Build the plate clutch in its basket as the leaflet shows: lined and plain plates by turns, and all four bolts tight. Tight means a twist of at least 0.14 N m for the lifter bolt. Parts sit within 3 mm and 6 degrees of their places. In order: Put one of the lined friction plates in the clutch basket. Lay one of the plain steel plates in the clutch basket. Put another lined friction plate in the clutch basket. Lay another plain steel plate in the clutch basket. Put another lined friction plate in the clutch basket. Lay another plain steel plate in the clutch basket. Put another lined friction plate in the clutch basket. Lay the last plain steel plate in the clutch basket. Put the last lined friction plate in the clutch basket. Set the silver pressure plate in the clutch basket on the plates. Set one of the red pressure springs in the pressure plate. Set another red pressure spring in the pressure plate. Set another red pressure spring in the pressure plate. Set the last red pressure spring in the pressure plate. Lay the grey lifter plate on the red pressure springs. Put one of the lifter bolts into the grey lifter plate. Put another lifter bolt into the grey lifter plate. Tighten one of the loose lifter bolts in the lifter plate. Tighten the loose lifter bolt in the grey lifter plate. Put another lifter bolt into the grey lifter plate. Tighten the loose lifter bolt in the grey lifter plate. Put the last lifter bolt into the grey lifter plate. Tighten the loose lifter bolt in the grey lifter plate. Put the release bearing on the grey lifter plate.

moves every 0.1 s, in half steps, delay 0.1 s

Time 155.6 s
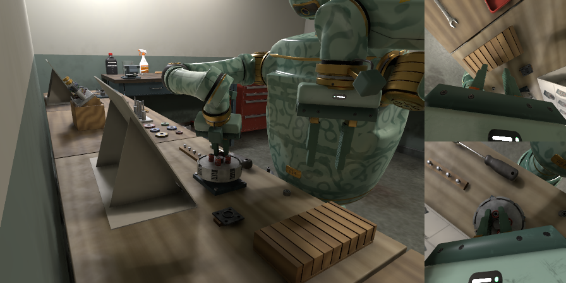C518 R508566428511589545597500477029e472519469 L548544355500600500403500523050e610495318

R500498500 L502498501
R500496500 L499500502
R500482500 L475518515500516500500
R500462504 L445540531500534500500
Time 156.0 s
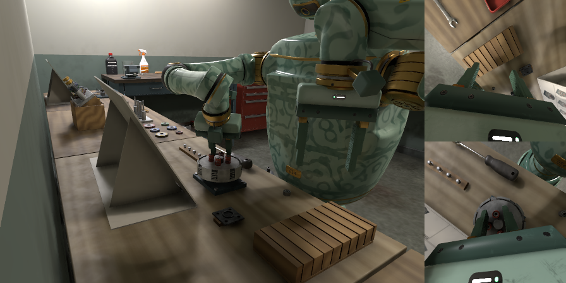C518 R508566428511588545597500477032e471519469 L547545355500600500403500524068e610495318

R480458535492494502500 L428552541500544500500
R456464572484486504500 L424556544500548500500
R443468599479480504500 L423556546499548502500
R440468604478480501500 L423556545499548502500
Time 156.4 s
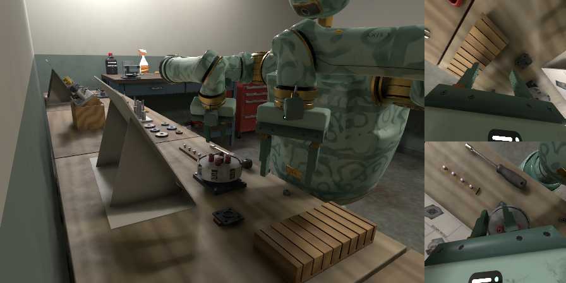C518 R502558438506592539599500483032e468514478 L533556363501600500415501553068e593499319

R441468602478480501500 L424556544499548502500
R441470602480480502500 L424556544499548502500
R443468603480480502500 L431558539501542503500
R443468603481480501500 L444560532501534503500
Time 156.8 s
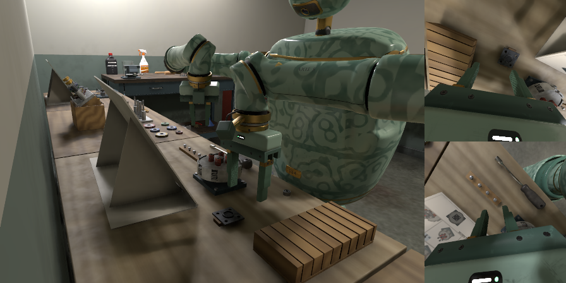C518 R491552459501597524600500498032e467508510 L517568373501600499438501579068e573508324

R443468603481478501500 L466544519499522502500
R442468605480478498500
R443468606480480498500
R445468602480480498500
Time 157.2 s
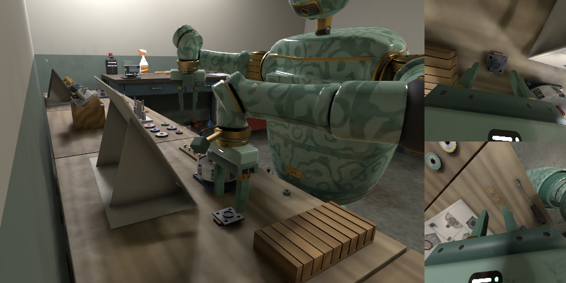C518 R479546481500600508599499513032e480506543 L511575376500600499449501586068e565516329

R463478571487486499500
R484490532
R497498505
hold
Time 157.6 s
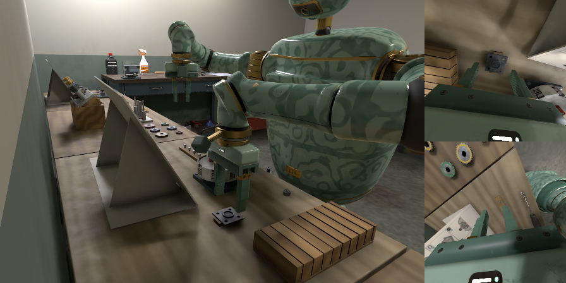C518 R473542493500600499598500521032e495508559 L511575376500600499449500586068e566516329

hold
hold
L501522503
L500544504502498501500
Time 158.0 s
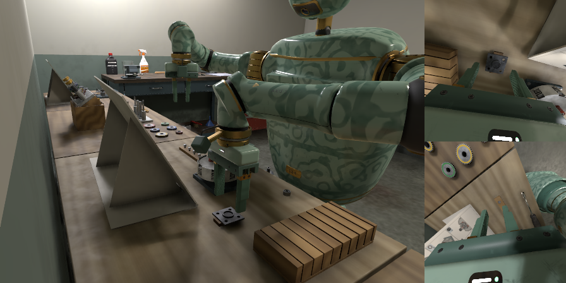C518 R474542493500600500598500521032e495508559 L511575376500600499449500586068e566516329

L500550504
L500538500500500500500
L502522501
hold
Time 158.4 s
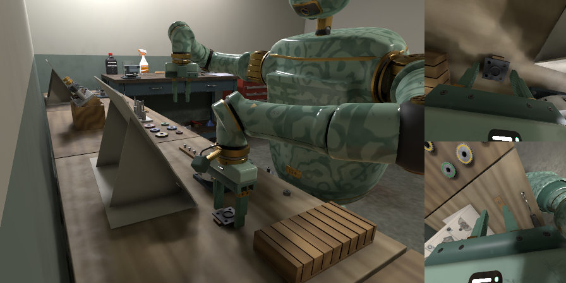C518 R474542493500600500598500521032e495508559 L511584377500600500448500586068e566522329

hold
hold
hold
L500498500500500500460
L500498500500500500460
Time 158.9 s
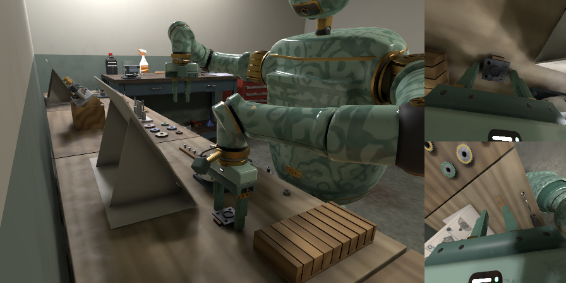C518 R474542493500600500598500521032e495508559 L511585377500600500448500586068e566522329

L500500500500500500460
L500500500500500500490
L502500501500500500490
L502500501500500500490
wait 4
L500484500
L500466504
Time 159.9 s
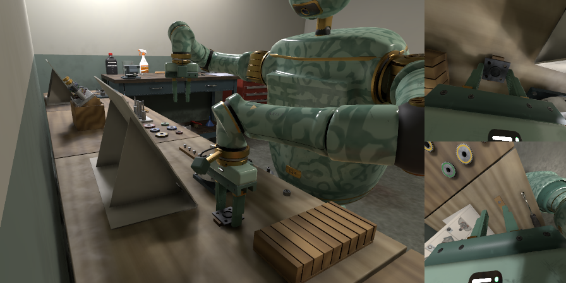C518 R474542493500600500598500521032e495508559 L511585377500600500448500586049e565522329

L497440533
L493420568
L488416588
L488424597
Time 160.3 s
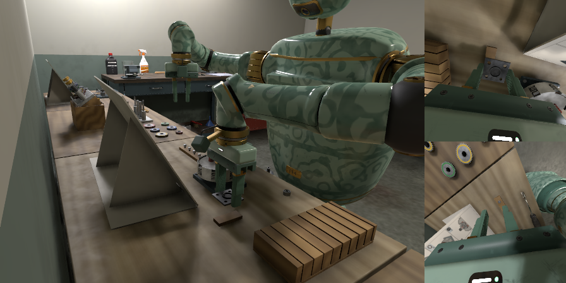C518 R474542492500600500598500521032e495508559 L511574384500600500448500586049e561514332

L487442606502498501500
L488462613
L487486618
L488504613
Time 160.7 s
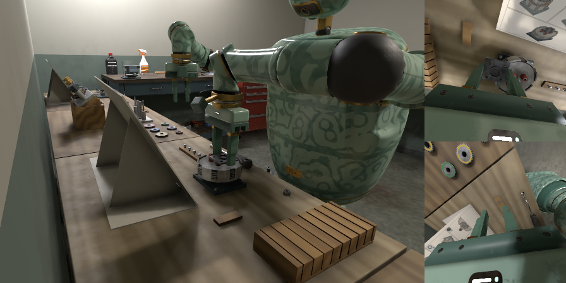C518 R474542493500600500598500521032e495508559 L509561405500600500447500585049e548503344

L493518572
L497522526
L499516502
L501506498
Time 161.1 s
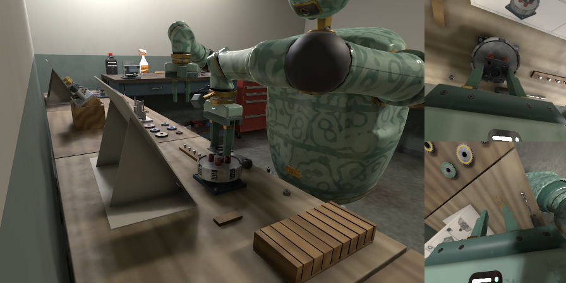C518 R473542493500600500598500521032e495508559 L507564421500600500447500585049e540503356

hold
hold
hold
hold
hold
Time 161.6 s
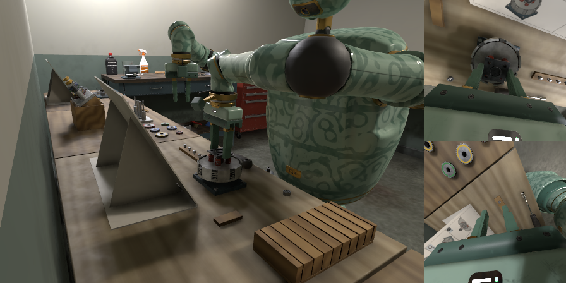C518 R474542493500600500598500521032e495508559 L507565421500600500447500585049e540504356

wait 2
L502500501
L501502503
L502504504
L501504503
L502506501500502500500
L500508500
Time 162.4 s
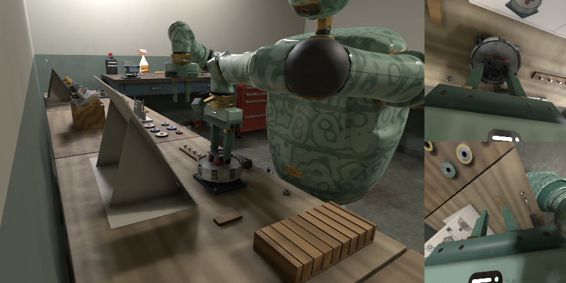C518 R474542493500600500598500521032e495508559 L507566421500600500447500585049e539505356

L500508500500500500500
L500498500500500500500
hold
hold
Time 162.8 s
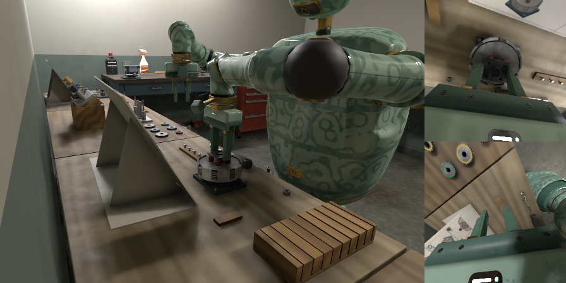C518 R474542493500600500598500521032e495508559 L508567421500600500448500585049e539505356

hold
hold
hold
R500500500500500500490 L502500501500500500511
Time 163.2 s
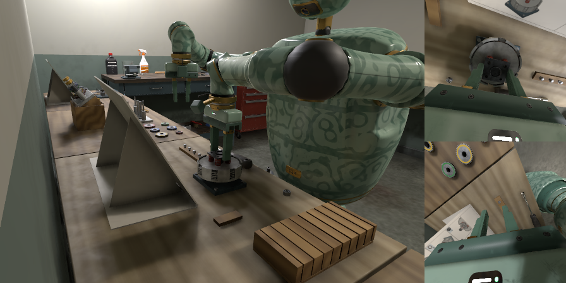C518 R474542493500600500598500521032e495508559 L507567421500600500448500586049e539506356

hold
R502498501
hold
R503500499500498500500 L500498500
R508510486500466500500 L500486500
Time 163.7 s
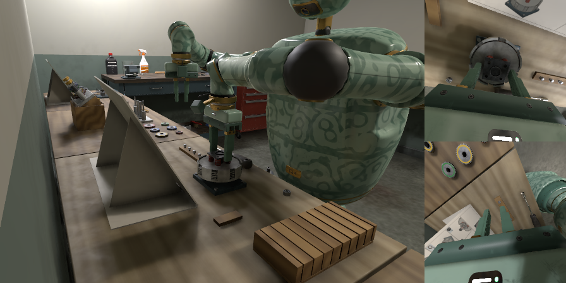C518 R474542493500600500598500521022e495508559 L508567421500600500448500586060e539506356

R517520471500424500500 L502472497
R522528462500400500500 L520466470
R523528460500394500500 L543470437
R526528459500396500500 L556474415
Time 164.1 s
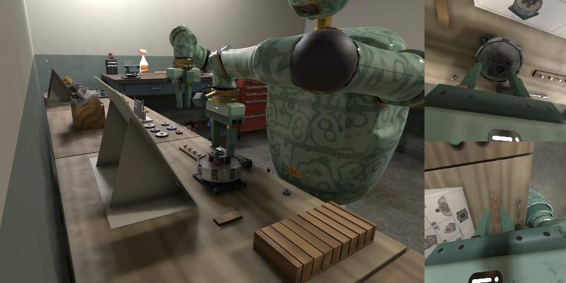C518 R476547487500600500573500569022e492508556 L510561417500600500448500586060e541502354

R525528461499394502500 L561474411
R524530463499394502500 L560474412
R524530463500394500500e473496466 L560474412
R523528460500396500500e472496468 L559474410
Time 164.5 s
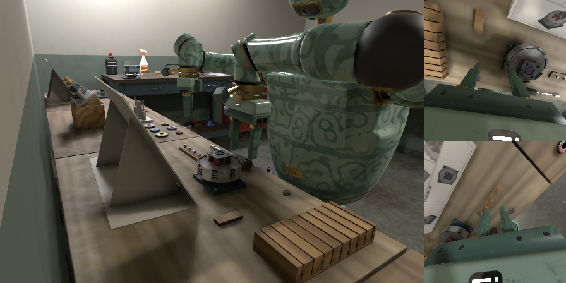C518 R481553479500600500504500600022e486509551 L521556399499600501448499586060e556499337

R523526460498396499500e474494464 L559474410
R525528461498394499500 L561476411
R525528461499394502500 L561474411
R525530461499396502500 L561474411
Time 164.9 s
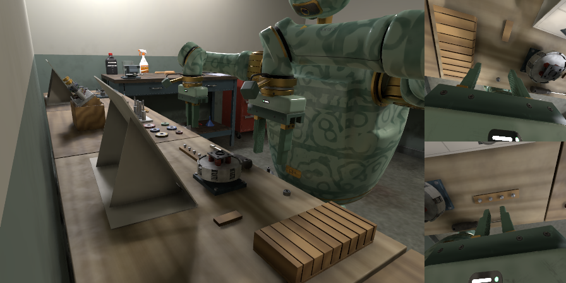C518 R486559470501600500433500575022e480508543 L533551380499600501448499586060e576497324

R522530462500396500500 L561474411
R520536465500404500500 L559474410
R520542470498418499500 L559476414
R513530482498448499500 L541484441
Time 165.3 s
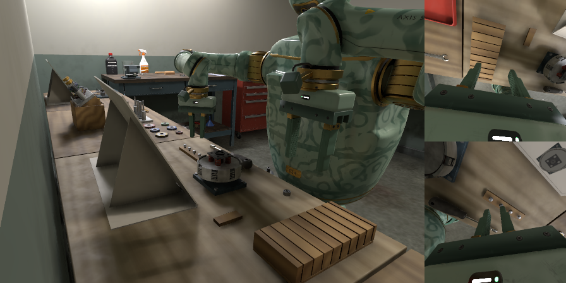C518 R490567463500600501401500512022e474509534 L544546361499600501448499586060e600499318

R504512493 L519492474
hold
hold
hold
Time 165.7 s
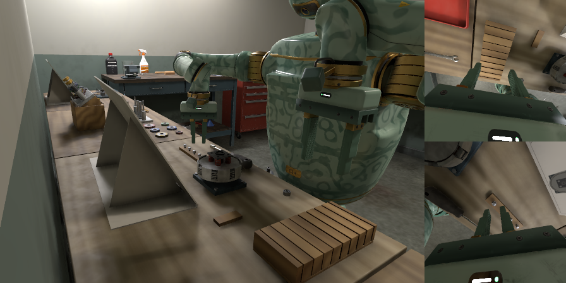C518 R490570461501600500400501496022e473510531 L548544355500600500448499586060e609500318

hold
R502500501
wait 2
R504522500
R507546500499500502500
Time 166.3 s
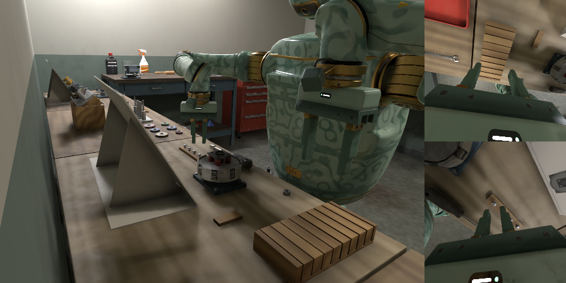C518 R491570461501600500400501497022e473510531 L548544355500600500448500585060e609500317

R506552501
R503542502
R502524501
hold
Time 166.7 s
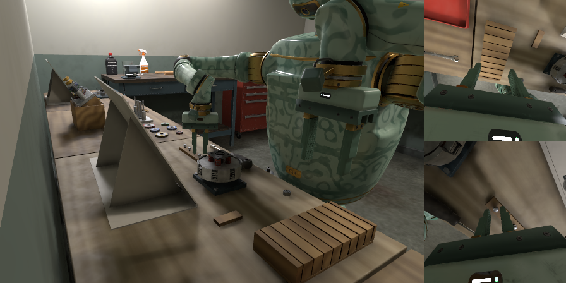C518 R492579461500600500400500497022e473515530 L548544355500600500448500586060e609500318

hold
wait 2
R500500500500500500478
hold
hold
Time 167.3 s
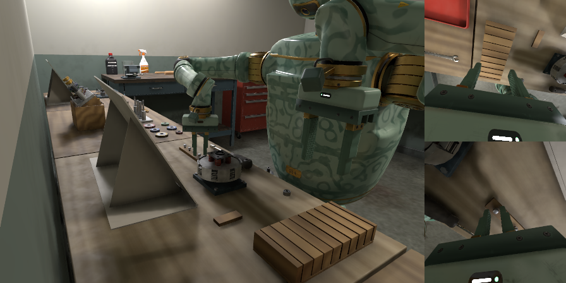C518 R492580461500600500400500497013e473516530 L548544355500600500448500585060e609500317

hold
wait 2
R502480501
R502458497500492500500
R510440475500460500500e489460468
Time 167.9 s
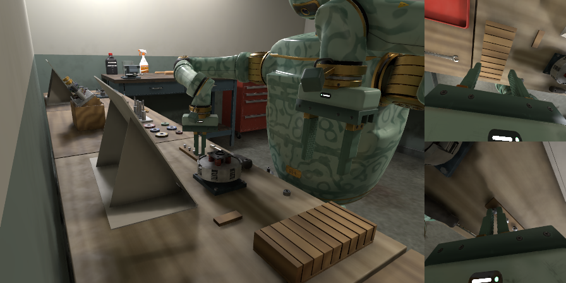C518 R492579461500600500400500497009e473515530 L548544355500600500448500585060e609500317

R516432452500424500500
R519428439500406500500
R522428439500402500500
R523432440500402500500
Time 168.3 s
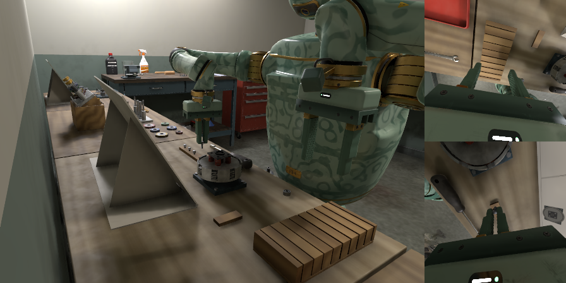C518 R494565452500600500412500453009e469506520 L548544355500600500448500585060e609500317

R523436437500402500500
R523448432500400500500
R526464427497400501500
R527482421497402501500
